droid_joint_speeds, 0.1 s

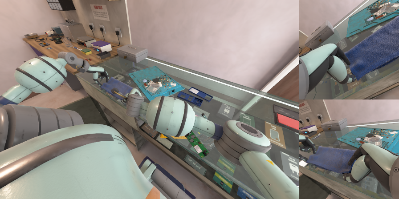R joints 68 -20 -93 90 19 -68 126, 338 387 25, -11 70 -71, 99 15 -1, 17, tips 15 24 124, 15 70 126, 6 44 74, -10 40 66. L joints 127 119 -116 106 83 -65 -12, 353 615 24, 0 0 -100, -100 0 0, 21, tips 15 -22 124, 15 -72 125, 7 -43 74, -10 -40 66. Torso joints 320. Camera 111 49 416, 55 42 -72, 60 -80 -1

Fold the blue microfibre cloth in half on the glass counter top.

[0.04, 0.02, 0.06, 0.11, 0.04, -0.10, -0.02, 0.77, 0.000, 0.000, 0.000, 0.000, 0.000, 0.000, 0.000, 0.000, 0.000, 0.000, 0.000, 0.000, -0.02, -0.02, 0.10, 0.01, 0.03, -0.08, 0.02, 0.74, 0.000, 0.000, 0.000, 0.000, 0.000, 0.000, 0.000, 0.000, 0.000, 0.000, 0.000, 0.000, 0.000]
